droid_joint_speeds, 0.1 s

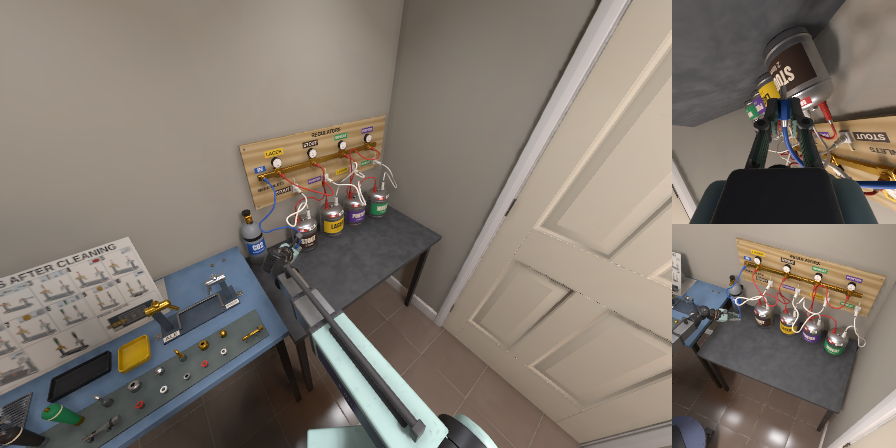R joints -33 83 92 92 -54 -50 -81, 777 297 156, 82 -21 -53, 46 79 40, 14. Torso joints 603. Head -4 38. Camera 41 164 865, 78 -5 -62, -6 -100 0

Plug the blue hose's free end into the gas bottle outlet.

[-0.16, 0.18, 0.036, 0.036, 0.08, -0.39, 1.14, 1.00, 0.000, 0.00, 0.00]
